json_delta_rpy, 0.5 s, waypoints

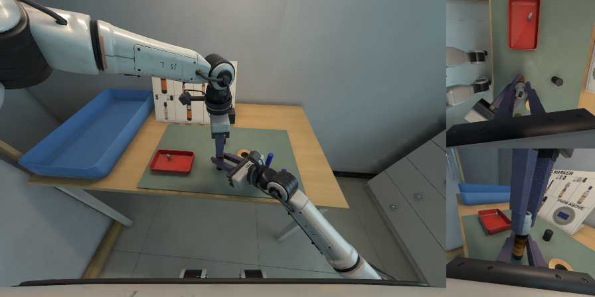R 496 20 830, 65 67 -37, 72 -70 0, 29. L 489 13 884, 0 0 -100, 100 10 0, 29. Base. Head 0 49. Camera 148 0 1278, 66 0 -75, 0 -100 0

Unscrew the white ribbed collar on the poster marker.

{"right": {"position": {"x": 0.1, "y": -0.3, "z": -4.0}, "rotation": {"roll": -0.3, "pitch": 0.4, "yaw": -0.1}, "grip": 0.00}, "left": {"position": {"x": 0.6, "y": -0.2, "z": 0.1}, "rotation": {"roll": 0.0, "pitch": 0.1, "yaw": -0.1}, "grip": 0.32}}
